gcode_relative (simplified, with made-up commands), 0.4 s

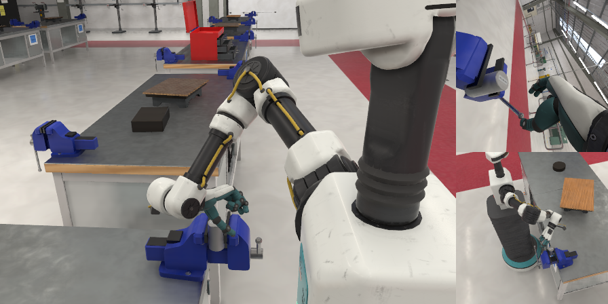R 183 -489 1089, -63 -5 -78, -31 -90 31, 60, tips 15 9 125, 24 84 126, 6 84 125, -10 40 66, -21 39 60. Camera 120 363 1639, 9 -92 -39, -100 -9 -2

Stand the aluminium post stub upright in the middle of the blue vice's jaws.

G91 G1 X55.8 Y-29.1 Z-8.5 A9.4 B-3.1 C10.3 S60.0
